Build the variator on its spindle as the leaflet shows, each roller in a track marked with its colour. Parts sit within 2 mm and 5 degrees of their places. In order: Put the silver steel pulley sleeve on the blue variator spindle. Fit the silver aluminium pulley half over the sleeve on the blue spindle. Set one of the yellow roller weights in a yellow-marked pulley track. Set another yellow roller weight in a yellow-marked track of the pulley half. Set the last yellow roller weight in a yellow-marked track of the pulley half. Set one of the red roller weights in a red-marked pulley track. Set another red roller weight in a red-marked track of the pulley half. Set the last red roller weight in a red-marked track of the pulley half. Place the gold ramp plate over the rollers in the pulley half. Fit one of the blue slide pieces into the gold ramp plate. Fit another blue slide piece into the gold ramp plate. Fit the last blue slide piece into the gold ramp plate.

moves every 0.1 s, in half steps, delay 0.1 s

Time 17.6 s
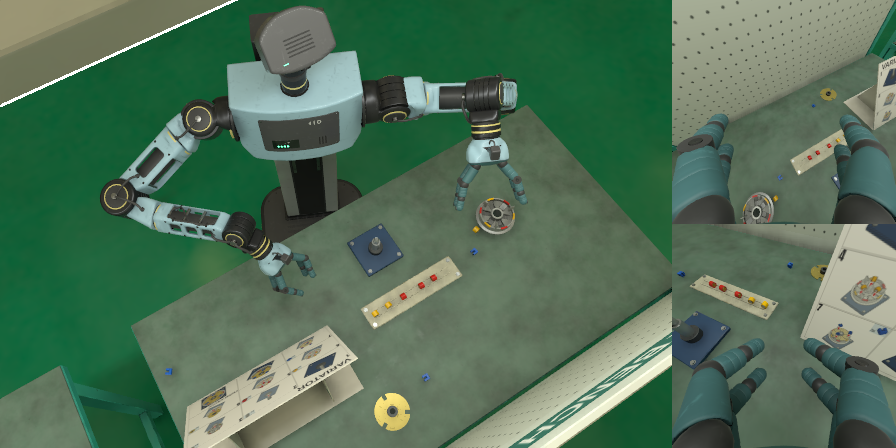C567 R480829348564566462449500414040t519472631i519528631m481528631r481472631e372794394 L587758373511562422401511495112t519566631i519434631m481434631r481566631e607782457

R403496442497494497500
R410498445499494497500
R422496452
R448498468498498499500
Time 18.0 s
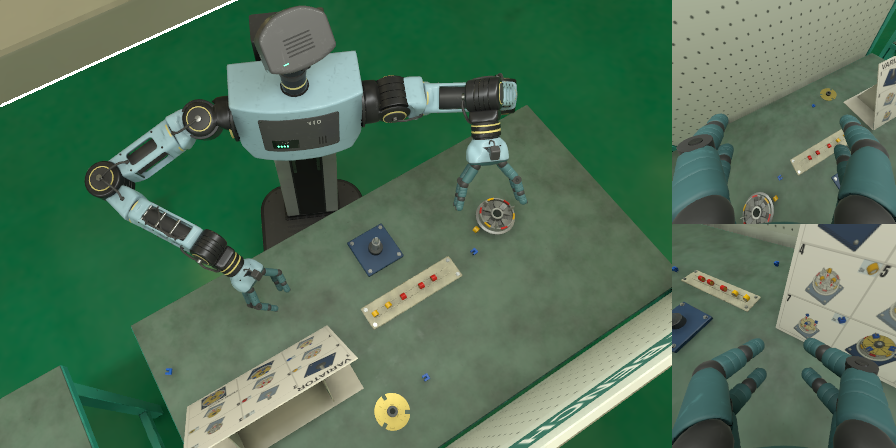C567 R464829338567565464452500412040t519472631i519528631m481528631r481472631e364789402 L587758373511562422401511495112t519566631i519434631m481434631r481566631e607782457

R474498485498498499500
hold
hold
hold
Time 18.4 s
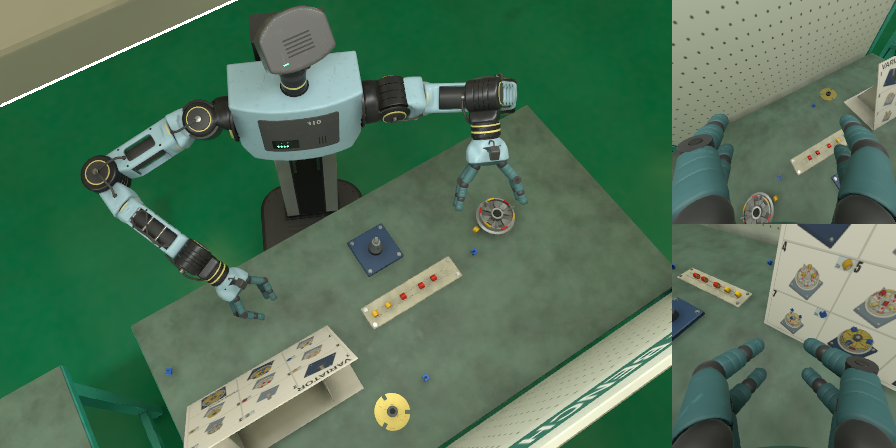C567 R457828334568564464453500412040t519472631i519528631m481528631r481472631e363787404 L587758372511562422401511495112t519566631i519434631m481434631r481566631e607782457

hold
hold
hold
R501500503 L498498506
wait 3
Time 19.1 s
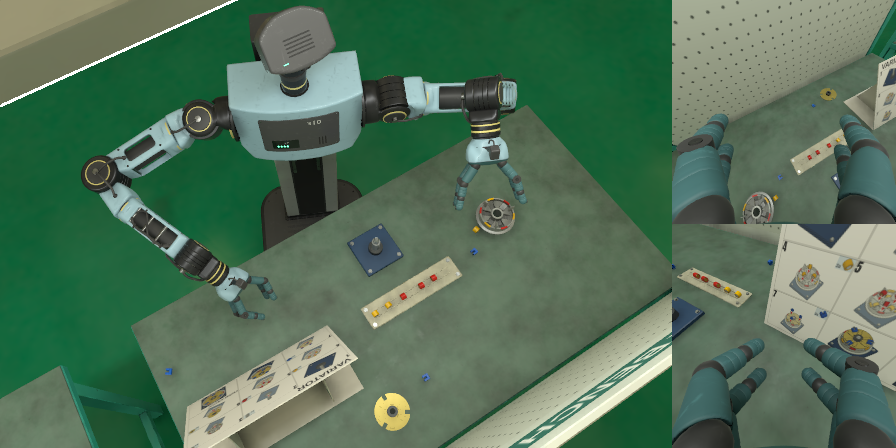C567 R458828334568564464453500412040t519472631i519528631m481528631r481472631e363787404 L587758373511562422401511495112t519566631i519434631m481434631r481566631e607782457

R499500502
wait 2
B500501504
B501505515
B502511531
B503517546
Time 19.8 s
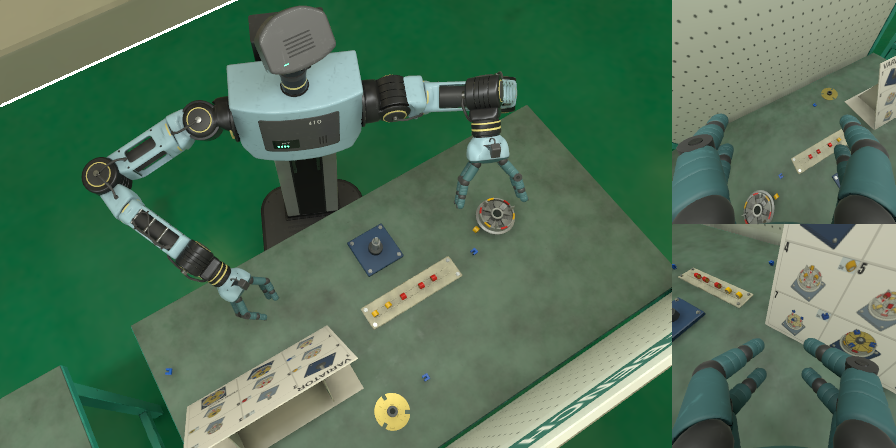C567 R460829333569564465455500411040t519472631i519528631m481528631r481472631e365787402 L588758375512562422401512494112t519566631i519434631m481434631r481566631e608782460

B504521559
B505524567
B504525571
B504525570
